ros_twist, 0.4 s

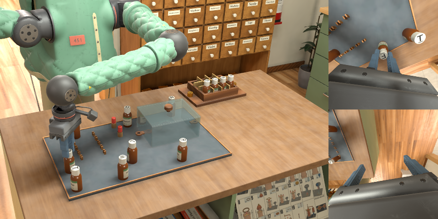R 598 -620 284, 0 0 -100, 0 -100 0, 110. L 752 -352 88, 1 0 -100, 63 -78 1, 23. Base. Camera 1794 -727 861, -71 50 -50, 56 83 4

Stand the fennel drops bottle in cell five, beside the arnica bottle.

right_twist: {linear: {x: 0.000, y: 0.000, z: 0.000}, angular: {x: 0.00, y: 0.00, z: 0.00}}
right_gripper: {position: 0.110}
left_twist: {linear: {x: 0.000, y: 0.007, z: 0.030}, angular: {x: 0.00, y: 0.00, z: 0.00}}
left_gripper: {position: 0.000}
cmd_vel: {linear: {x: 0.000, y: 0.000}, angular: {z: 0.000}}
